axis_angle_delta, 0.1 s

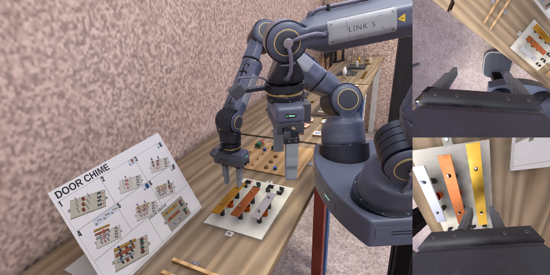R 445 -104 77, 0 0 -100, 86 -52 0, 38. L 350 304 358, 0 0 -100, 0 -100 0, 110. Base. Camera 464 883 651, 5 -92 -38, -100 -2 -9

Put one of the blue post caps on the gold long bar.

right position: -1.5 -4.1 2.0; rotation: -0.02 0.03 -1.00 5.3; gripper: 2.9
left position: 0.0 0.0 0.0; rotation: 0.88 0.48 -0.02 0.1
base: 0.0 0.0 0.0
